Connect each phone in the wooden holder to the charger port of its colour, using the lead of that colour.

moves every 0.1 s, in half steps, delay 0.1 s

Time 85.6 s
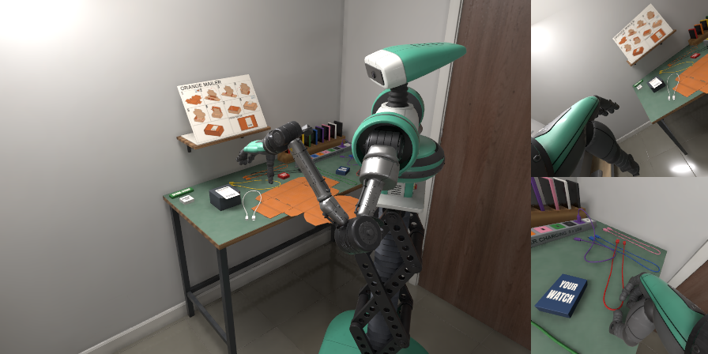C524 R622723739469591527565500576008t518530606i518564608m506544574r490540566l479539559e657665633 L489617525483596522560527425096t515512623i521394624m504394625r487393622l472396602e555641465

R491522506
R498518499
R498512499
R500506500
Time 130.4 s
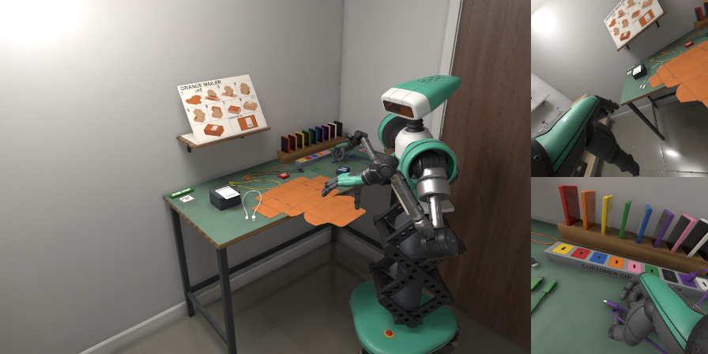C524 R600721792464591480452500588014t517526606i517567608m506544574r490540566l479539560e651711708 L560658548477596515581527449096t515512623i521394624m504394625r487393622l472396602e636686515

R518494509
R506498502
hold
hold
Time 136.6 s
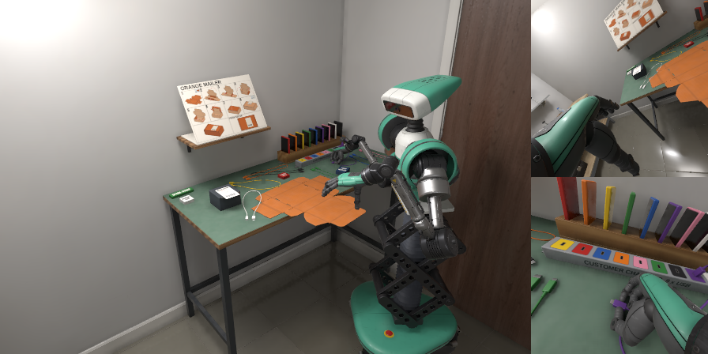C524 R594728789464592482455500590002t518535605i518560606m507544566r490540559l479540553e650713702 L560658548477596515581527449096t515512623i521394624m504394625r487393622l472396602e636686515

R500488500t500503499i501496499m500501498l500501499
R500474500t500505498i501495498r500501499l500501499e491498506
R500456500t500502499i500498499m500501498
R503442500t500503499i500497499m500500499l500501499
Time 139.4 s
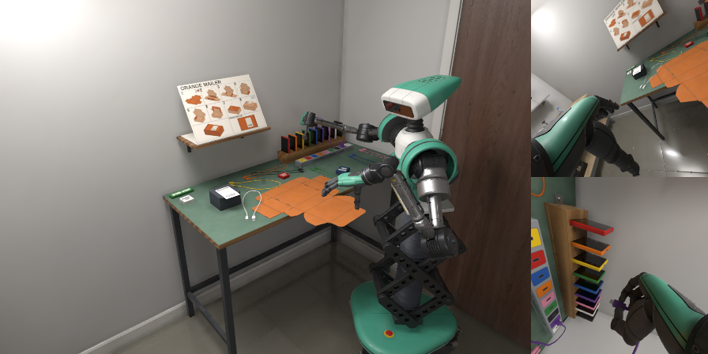C524 R562665791562541567427500568002t518535606i518559607m507545563r490543556l478542551e630666749 L560658548477596515581527449096t515512623i521394624m504394625r487393622l472396602e636686515

Rr500500501
hold
hold
hold
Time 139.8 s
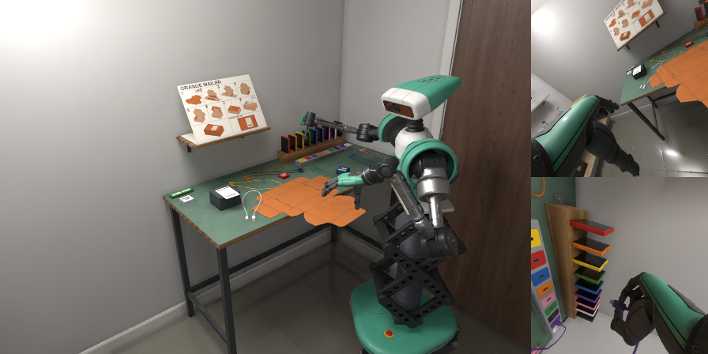C524 R562665791562541567427500568002t518535606i518559607m507545563r490543557l478542551e630666749 L560658548477596515582527449096t515512623i521394624m504394625r487393622l472396602e636686515

hold
B500497496
B498488482
B495477464
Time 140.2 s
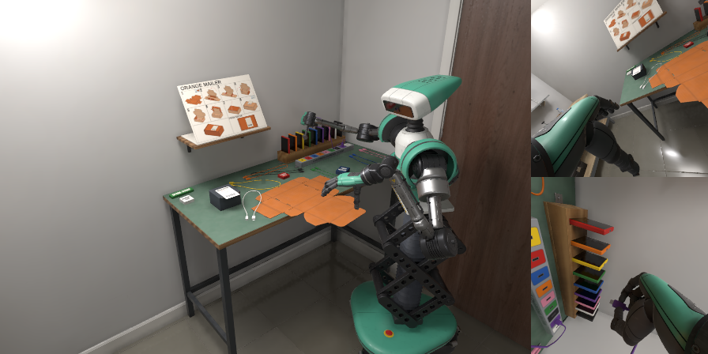C524 R565664794564541566428499570002t518535606i518559607m507545563r490543557l478542551e633666751 L559659550477596516581528448096t515512623i521394624m504394625r487393622l472396602e634686517

B493468451
B493466449
B495471458
B497484475
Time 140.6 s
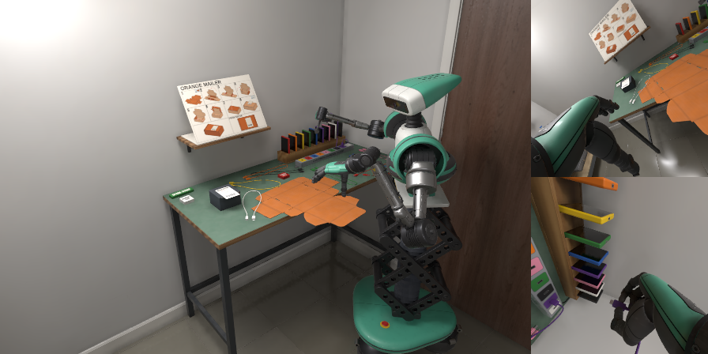C524 R594666821572542556439500579002t518535606i518559607m507545563r490543557l478542551e654666767 L554658581479596518572527437096t515512623i521394624m504394625r487393622l472396602e623686534

hold
Rt500504498
hold
Rm500500501
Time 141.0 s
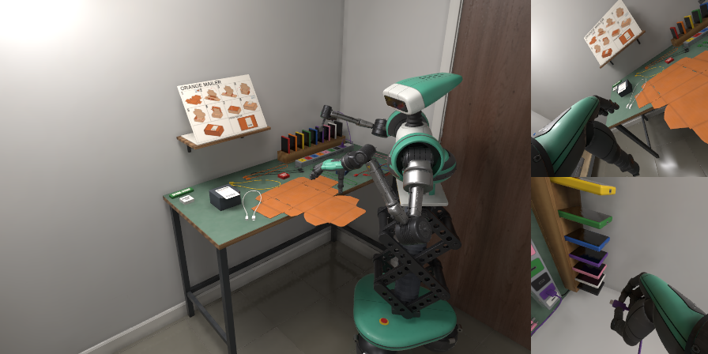C524 R596664819573541555440499580002t518535606i518559607m507545563r490543557l478542551e656666767 L552659580480596519572528436096t515512623i521394624m504394625r487393622l472396602e622686536

R504506511
R502504507500502500500
R501498498
hold
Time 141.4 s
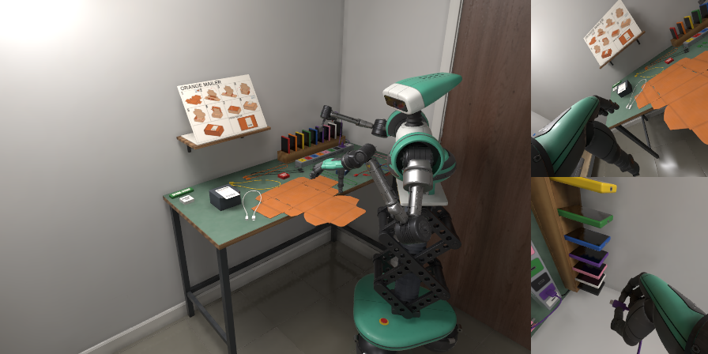C524 R596665821573541555440499580002t518535606i518559607m506545564r490543557l478542551e656666768 L553658582480596518572527436096t515512623i521394624m504394625r487393622l472396602e622686536

hold
hold
hold
hold
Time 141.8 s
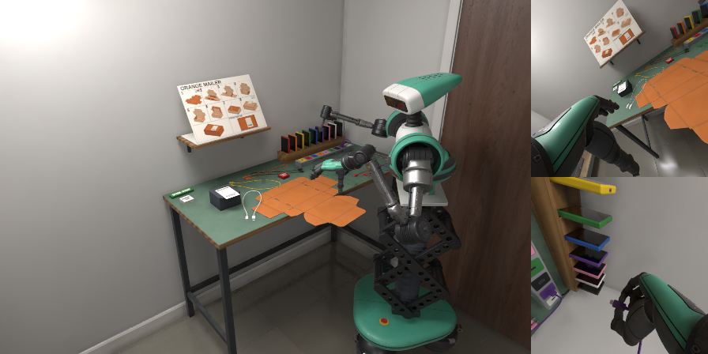C524 R596665821573541555440499580002t518535606i518559607m506545564r490543557l478542551e656666768 L553658581480596519572527436096t515512623i521394624m504394625r487393622l472396602e622686536

hold
hold
R486504525
R472510557
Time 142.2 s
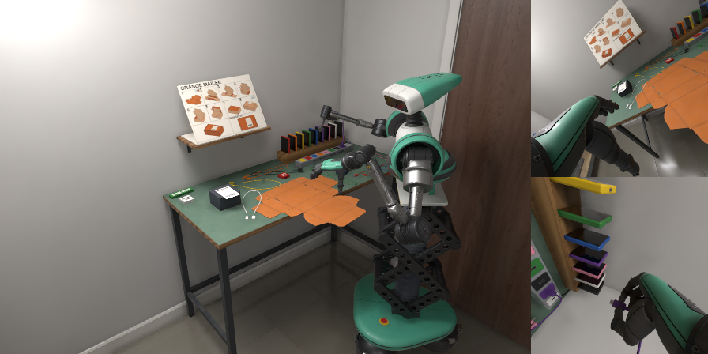C524 R595665823573541555440499580002t518535606i518559607m506545564r490543557l478542551e655667767 L553658581480596519572527436096t515512623i521394624m504394625r487393622l472396602e622686536

R457516583
R451520596t501505498i501495498m500500499
R451526588500498500500t500506497i501494497r500500499
R456530575t500507497
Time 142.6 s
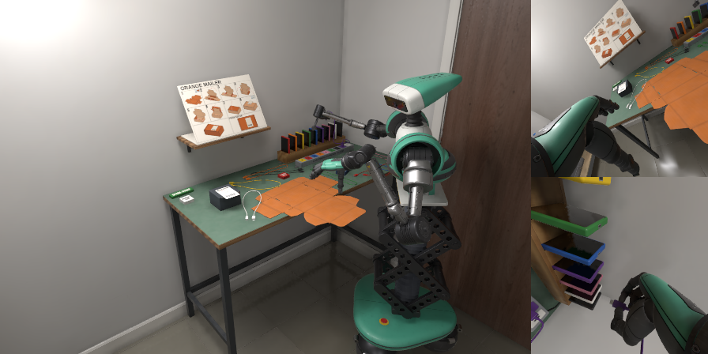C524 R586670841574541553441500581002t518535606i518559607m507545563r490543557l478542551e641666764 L553658581480596519572527436096t515512623i521394624m504394625r487393622l472396602e622686536

R468536553t500508496i501493496
R478538536t501509496i502492496
R486532522
R490522513
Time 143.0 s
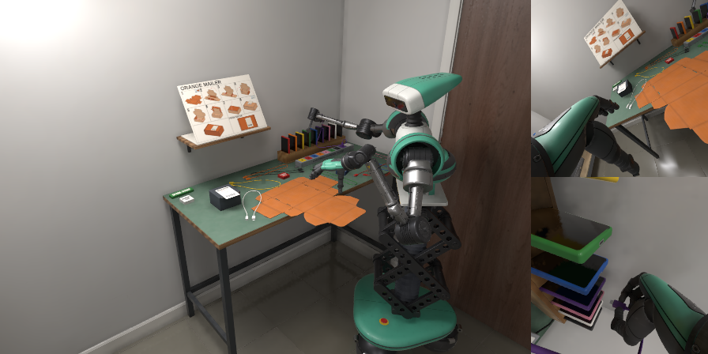C524 R581677849574541554441500581001t518536606i519559607m507545563r490543556l478542551e632664760 L553658581480596519572527436096t515512623i521394624m504394625r487393622l472396602e622686536

Rt501508496i501493496
R499502502500498500500t501504498i500495498
Ri500496498
hold
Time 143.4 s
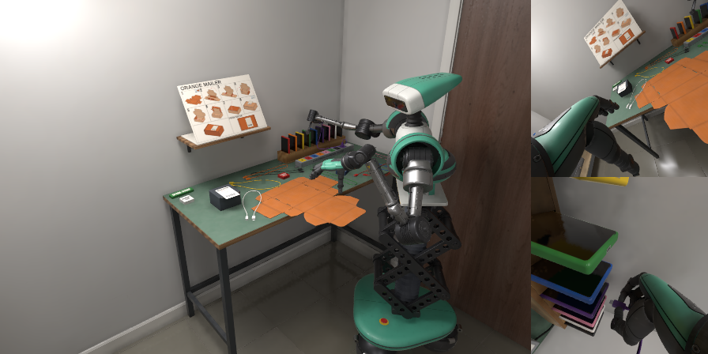C524 R580678850573541555440500580001t518535606i519559607m507545563r490543556l478542551e631664760 L553658581480596519572527436096t515512623i521394624m504394625r487393622l472396602e622686536

Rt500504498
hold
hold
hold
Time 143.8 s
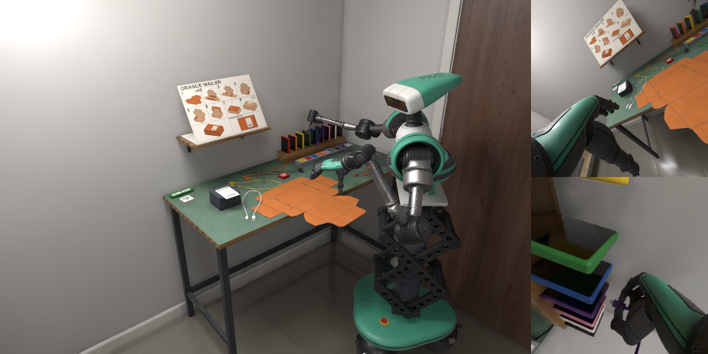C524 R580678850573541555440500580002t518535606i519559607m507545563r490543556l478542551e631664760 L553658581480596519572527436096t515512623i521394624m504394625r487393622l472396602e622686536

hold
hold
hold
hold
